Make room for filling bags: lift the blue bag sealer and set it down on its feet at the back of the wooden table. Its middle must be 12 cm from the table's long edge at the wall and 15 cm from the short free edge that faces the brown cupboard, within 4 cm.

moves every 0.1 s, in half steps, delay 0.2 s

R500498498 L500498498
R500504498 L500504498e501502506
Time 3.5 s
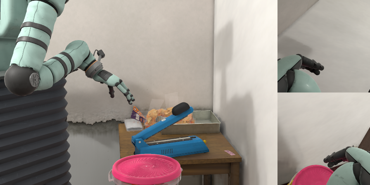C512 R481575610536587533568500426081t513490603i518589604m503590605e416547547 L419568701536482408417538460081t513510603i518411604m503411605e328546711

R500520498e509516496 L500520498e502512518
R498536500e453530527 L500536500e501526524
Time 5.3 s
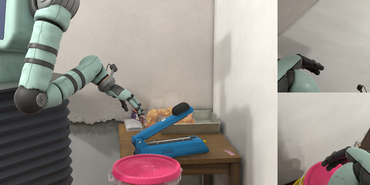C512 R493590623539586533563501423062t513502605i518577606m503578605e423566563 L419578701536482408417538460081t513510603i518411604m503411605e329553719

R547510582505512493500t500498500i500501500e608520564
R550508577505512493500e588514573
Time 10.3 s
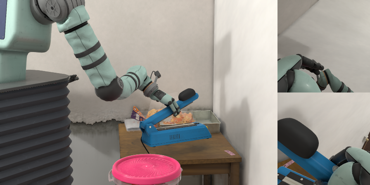C512 R533603667547582532556500417002t512532602i516550602m503542604e473564603 L419578701536482408417538460081t513510603i518411604m503411605e329552719

R543488525502464500500e524488497
R544490525502464500500e527486500
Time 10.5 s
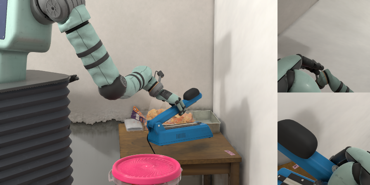C512 R538603670543582537566499425002t512532602i516550602m503542603e475563602 L419578701536482408417538460081t513510603i518411604m503411605e329552719

R544492525502466500500e528484504
R544494525502466500500e528482508
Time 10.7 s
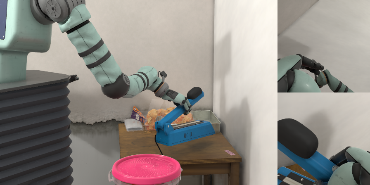C512 R543604673537582543576500435002t513532602i516550602m503542603e478561602 L419578701536483408417538460081t513510603i518411604m503411605e329552719

R540494524502466500500e527482510
R536498523500470500500e524482515
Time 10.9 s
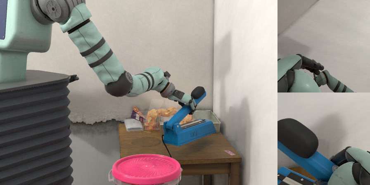C512 R548605677531582547583500445002t513532602i516550602m503542603e480559603 L419578701536483408417538460081t513510603i518411604m503411605e329552719

R531502518502476498500e522482518
R525504513502480498500e518484518
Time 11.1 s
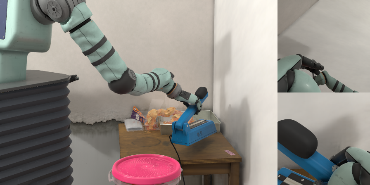C512 R552606680525582551590501456002t513532602i516550602m503542603e483558605 L419578701536483408417538460081t513510603i518411604m503411605e329552719

R514502507500488500500e510490518
R504502501500494500500e507496515
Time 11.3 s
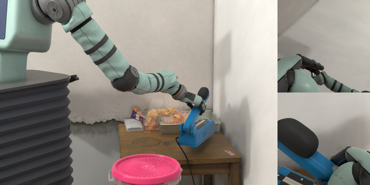C512 R555608682521582553593500463002t513532602i516550602m503542603e484556606 L419578701536482408417538460081t513510603i518411604m503411605e329552719

R500496500e505496511
Re504496507
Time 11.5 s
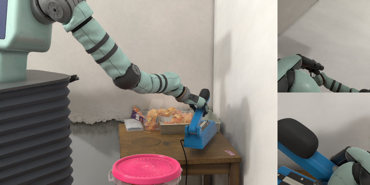C512 R557610683518582554594500467002t512532602i516550602m503542603e484556607 L419578701536483408417538460081t513510603i518411604m503411605e329552719

hold
hold
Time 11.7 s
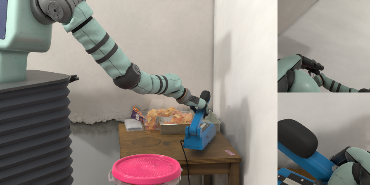C512 R557611683518582554595500468002t512532602i516550602m503542603e484555608 L419578701536482408417538460081t513510603i518411604m503411605e329552719

hold
hold
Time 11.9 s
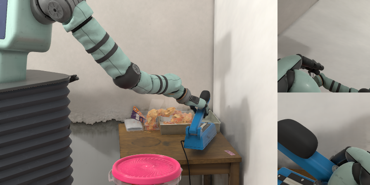C512 R557611683518582554595500467002t512532602i516550602m503542603e484555608 L419578701536482408417538460081t513510603i518411604m503411605e329552719

hold
hold
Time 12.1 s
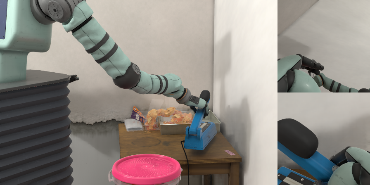C512 R557611683518582554595500467002t512532602i516550602m503542603e484555608 L419578701536482408417538460081t513510603i518411604m503411605e329552719

hold
hold
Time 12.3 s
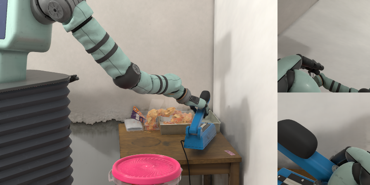C512 R557611683518582554595500467002t512532602i516550602m503542603e484555608 L419578701536482408417538460081t513510603i518411604m503411605e329552719

R497498497
R497508497
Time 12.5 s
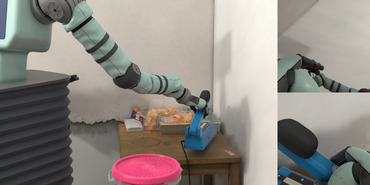C512 R557611683518582554595500467002t512532602i516550602m503542603e484555608 L419578701536482408417538460081t513510603i518411604m503411605e329552719

R497510497
R498512498t504523488i501487495m501491495
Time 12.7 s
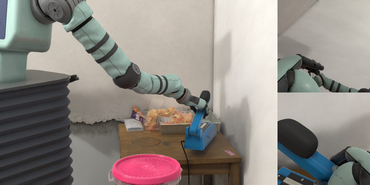C512 R557612683518582554595500467002t512532602i516550602m503542603e484555609 L419578701536483408417538460081t513510603i518411604m503411605e329552719

R496510501t501508497i500496499m501497499
R496504501t500499500i500501500m499500500
